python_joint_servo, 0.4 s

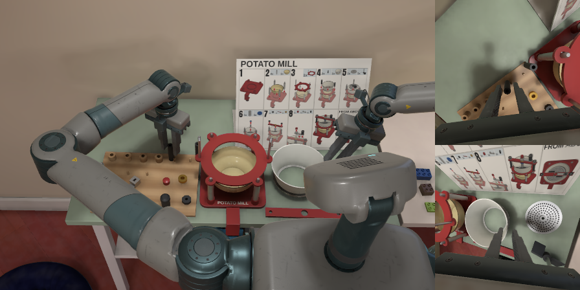R joints 117 37 -125 118 -71 48 -114, 528 -114 109, 0 31 -95, 1 -95 -31, 26. L joints 88 58 -90 103 88 -88 16, 589 375 67, 0 0 -100, -48 -88 0, 34. Torso joints 614. Base. Camera -299 214 1131, 65 1 -76, 3 -100 1
right.servo_j([2.040, 0.649, -2.182, 2.060, -1.234, 0.837, -1.982])
right.gripper.move(0.026)
left.servo_j([1.532, 1.021, -1.572, 1.798, 1.541, -1.537, 0.274])
left.gripper.move(0.034)
torso.move(0.614)
base.move(0.000, 0.000, 0.000)

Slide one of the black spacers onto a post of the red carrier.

left.servo_j([1.532, 1.021, -1.572, 1.797, 1.542, -1.538, 0.274])
left.gripper.move(0.008)
